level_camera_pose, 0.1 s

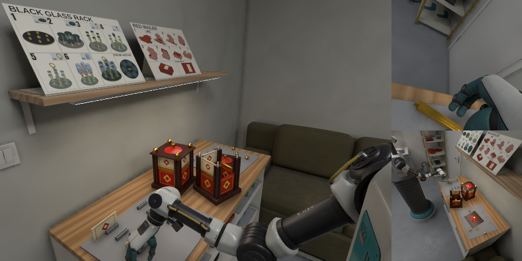R -170 649 548, 0 100 1, -83 0 -55, 26, tips 15 26 125, 24 67 126, 6 67 125, -10 40 66, -22 39 59. Base. Camera 724, 0 33 94, 100 0 0
R457662387500600501417500445026t500500500i500500500m500500500r500500500l500500500 B500500500

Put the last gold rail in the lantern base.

R456667384500600500417500445026i500500499m500500499
